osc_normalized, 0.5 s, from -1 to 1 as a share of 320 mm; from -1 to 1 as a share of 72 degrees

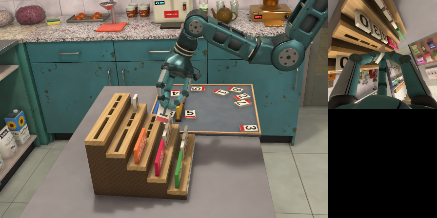R 525 198 177, 10 64 -76, -55 67 49, 7, tips 0 -16 153, 8 5 151, -9 5 151. Base. Camera 179 1066 644, 34 -82 -46, -93 -35 -6

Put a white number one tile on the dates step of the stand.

[0.079, 0.114, 0.027, -0.391, -0.173, 0.560, 1.00, 0.000, 0.000, 0.000, 0.000, 0.000, 0.000, 0.000, 0.000, 0.000, 0.000, 0.000, 0.000]
